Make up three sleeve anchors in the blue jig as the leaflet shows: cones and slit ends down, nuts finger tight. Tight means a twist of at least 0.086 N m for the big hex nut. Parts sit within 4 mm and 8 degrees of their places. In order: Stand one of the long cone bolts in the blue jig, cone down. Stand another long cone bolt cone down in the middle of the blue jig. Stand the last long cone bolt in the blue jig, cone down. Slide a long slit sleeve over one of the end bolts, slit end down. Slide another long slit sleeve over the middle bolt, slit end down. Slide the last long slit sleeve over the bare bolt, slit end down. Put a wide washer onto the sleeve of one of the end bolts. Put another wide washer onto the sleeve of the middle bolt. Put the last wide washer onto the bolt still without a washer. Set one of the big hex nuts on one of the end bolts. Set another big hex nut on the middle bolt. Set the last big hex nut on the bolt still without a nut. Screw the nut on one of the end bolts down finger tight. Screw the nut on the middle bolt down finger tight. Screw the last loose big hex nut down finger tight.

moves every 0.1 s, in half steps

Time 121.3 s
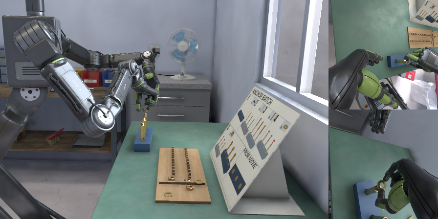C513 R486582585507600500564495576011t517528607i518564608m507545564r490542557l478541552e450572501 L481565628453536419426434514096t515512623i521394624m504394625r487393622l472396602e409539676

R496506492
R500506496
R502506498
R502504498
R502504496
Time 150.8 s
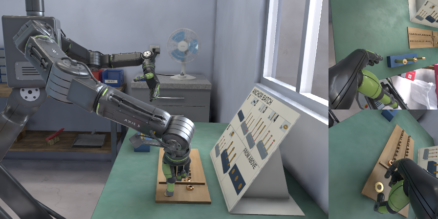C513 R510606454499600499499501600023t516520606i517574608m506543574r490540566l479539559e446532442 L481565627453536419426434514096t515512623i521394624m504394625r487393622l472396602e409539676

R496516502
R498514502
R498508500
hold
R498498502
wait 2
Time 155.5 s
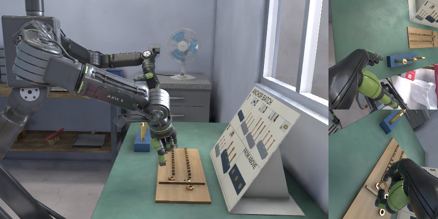C513 R504593474524597497492505600011t518528607i518564608m506544564r490542558l478541552e432518431 L481565627453536419426434514096t515512623i521394624m504394625r487393622l472396602e409539676

R467466601499490468500
R467468601499488472500
R467470603499488480500
R469470605500488490500
R471472605500488504500e541530519
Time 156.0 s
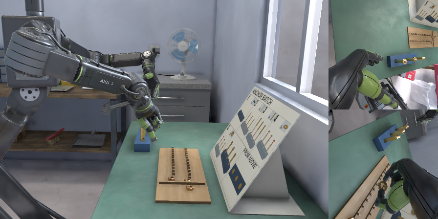C513 R497585501545589498484510598011t518528607i518564608m506544564r490542558l478541552e430516430 L481565627453536419426434514096t515512623i521394624m504394625r487393622l472396602e409539676

R473476603500490514500e555544530
R475476603501490524500e567552542
R473480601501490534500
R477478601499488536500
R477480601499488536500
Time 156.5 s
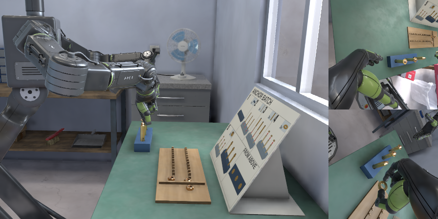C513 R490579529523597501472505596011t518528607i518564608m506544564r490542558l478541552e448529443 L481565627453536419426434514096t515512623i521394624m504394625r487393622l472396602e409539676

R477486597499490534500
R479494587499492530500
R484510559501494520500
R491524528500498510500
R494520506500500504500
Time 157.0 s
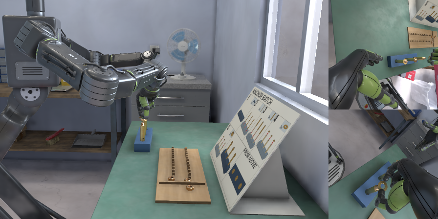C513 R485581547500600501466500594011t518528607i518564608m506544564r490542558l478541552e461537459 L481565628453536419426434514096t515512623i521394624m504394625r487393622l472396602e408539676

hold
hold
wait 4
R500498498
hold
hold
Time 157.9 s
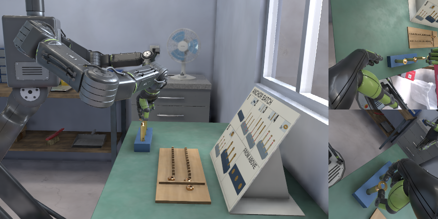C513 R485582547499600501466499594011t518528607i518564608m506544564r490542558l478541552e461538459 L481565627453536419426434514096t515512623i521394624m504394625r487393622l472396602e408539676

hold
R498502498
R496508498
R496510498
R498510500
R498508500
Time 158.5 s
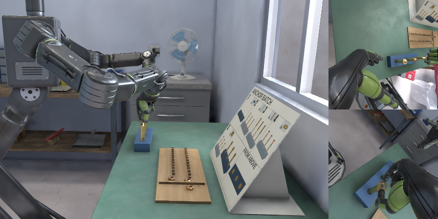C513 R484584547500600501466499594011t518528607i518564608m506544564r490542558l478541552e460538459 L481565627453536419426434514096t515512623i521394624m504394625r487393622l472396602e408539676

R498506502
R500504502
R500504504
R500504502
R498504502t498503499i501494497r500501499
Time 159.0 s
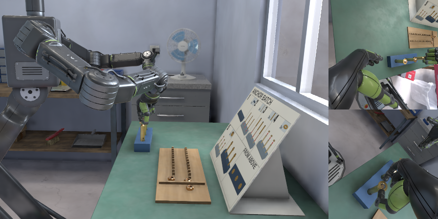C513 R485586548499600501466499594011t518528607i518564608m506544564r490542558l478541552e461539460 L481565627453536419426434514096t515512623i521394624m504394625r487393622l472396602e408539676

R498506500
R498508498
R498508498
R498508498
hold
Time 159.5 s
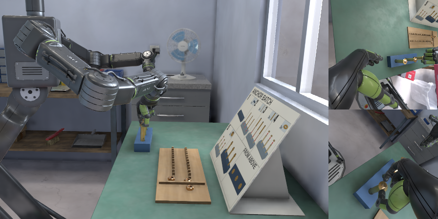C513 R485588548500600501466499594011t516528607i518564608m506544564r490542557l478541552e460540460 L481565627453536419426434514096t515512623i521394624m504394625r487393622l472396602e408539676

R498502498
hold
Rt501503498
Rt501502499i501496498
Rt500501500i500498500
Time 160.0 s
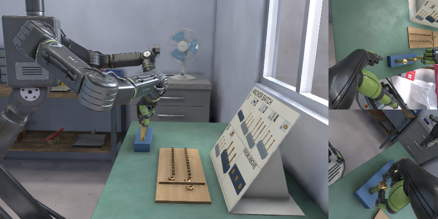C513 R485588548500600501466499594011t517528607i518564608m506544564r490542557l478541552e460540460 L481565627453536419426434514096t515512623i521394624m504394625r487393622l472396602e409539676

Rt499499500i500501500
Rt499496501i500503500
Rt499494500i500506500
Rt500493501i499508500m500499504r500498503l500499502
Rt500497499m500499507r500497504l501497503
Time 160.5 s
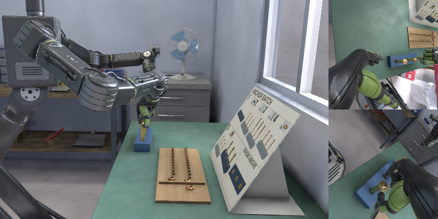C513 R485588548499600501466499594021t516521608i517571608m506543567r490541559l478541553e460540460 L481565627453536419426434514096t515512623i521394624m504394625r487393622l472396602e409539676

Rm500499507r500497504l501498504
Rt501501499m500500505r500500505l501499503
Rm500500503l500500502
R498496498r500501503l500500502
R498482498l500500502
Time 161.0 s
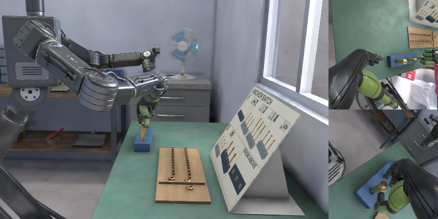C513 R485588548499600501466499594021t517521607i517573608m506543574r490540565l479539558e460540460 L481565627453536419426434514096t515512623i521394624m504394625r487393622l472396602e408539676

R500464500
R500454500l500500501
R498452500m500501501e510478498
R498454498
R498460498
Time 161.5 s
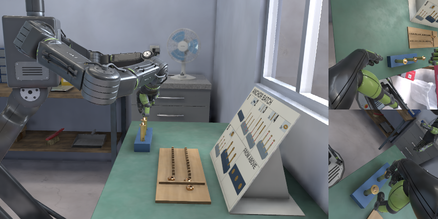C513 R485576548500600501466499594022t517522606i517573608m506544574r490540566l479539559e462536459 L481565627453536419426434514096t515512623i521394624m504394625r487393622l472396602e408539676

R498474500
hold
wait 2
Rt500499501i500501502
Rt501495508i500507510m499500511
Rt501484516i501520516m499512533
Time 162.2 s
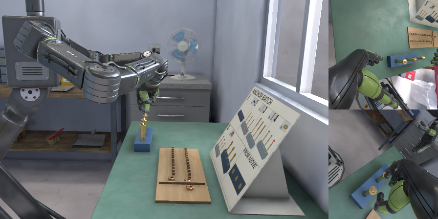C513 R485574548500600501466499594025t517520609i516576613m506543578r490540566l479539559e462535459 L481565627453536419426434514096t515512623i521394624m504394625r487393622l472396602e408539676

Rt501474515i504527512m499543546
Rt498473507i507522504m501557535
Rt499484501i503508501m501541515
Rt498493499i503503500m501524502
Ri502501500
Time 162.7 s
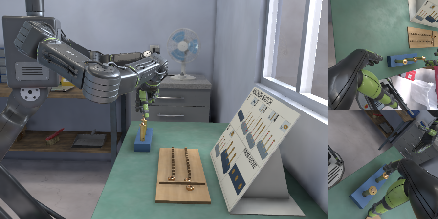C513 R485575548500600501466499594096t516489623i522605625m506601626r490540566l479539559e462535459 L481565627453536419426434514096t515512623i521394624m504394625r487393622l472396602e408539676

hold
R502492494502502496500t499512501i501488501m500489499
R506482484504508490500t500511501i500488501
R507472474506516484500t500513501i500488500m500489500
R511464468507520478500t500511500i500490500m500488500
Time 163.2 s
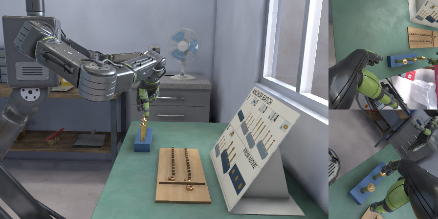C513 R486571545506600503472499596078t515500625i524592626m506594625r490540566l479539559e460533455 L481565627453536419426434514096t515512623i521394624m504394625r487393622l472396602e408539676

R513460462507524476500t500512500i500489500m500488500
R513458460509524474500t500511500i500489500m500488500
R515458462509524474500t500511500i500489500m500488500
R515458462509526474500t500510500i500488500m500488500
R517460459509526474500t500509500i500494500m500495500
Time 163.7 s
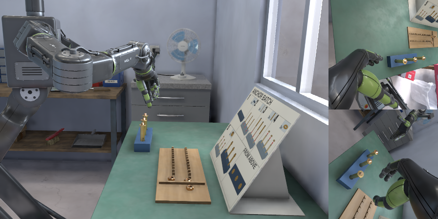C513 R491560535531595507494495600041t515518625i524574626m506574625r490540566l479539559e447524441 L481565627453536419426434514096t515512623i521394624m504394625r487393622l472396602e409539676

R519462455509526476500t500503500i500495500m500495500
R521466451509528478500t500503500
R522468447511530480500t500503499i500497499
R526474441514530484500t500508498i499496499m500497499r500500497l500501498
R530480435516530490500t500501500i500501500m501500500r500500501l500500501
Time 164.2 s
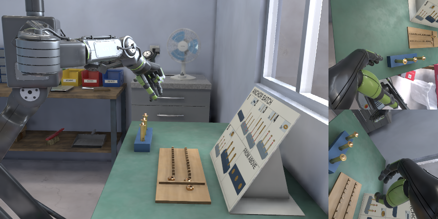C513 R498552521551586506518483597027t515526624i524568625m506569625r490540565l479539559e432514431 L481565627453536419426434514096t515512623i521394624m504394625r487393622l472396602e409539676

R534490431516532494500m500501500r500500501l500500501
R536502429516534500500
R536514433514534506500
R534526437514532510500
R528536445512532514500
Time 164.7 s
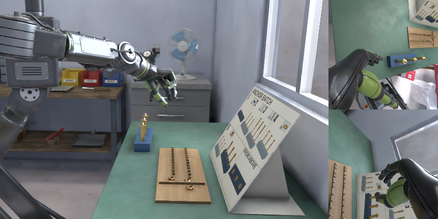C513 R508554503551586503547470583030t515525624i524570625m506569625r490540566l478539560e422506428 L481565627453536419426434514096t515512623i521394624m504394625r487393622l472396602e409539676

R525542451508532516500
R523546457507532518500
R521552459507532520500
R521554463507530520500
R521556463507530522500
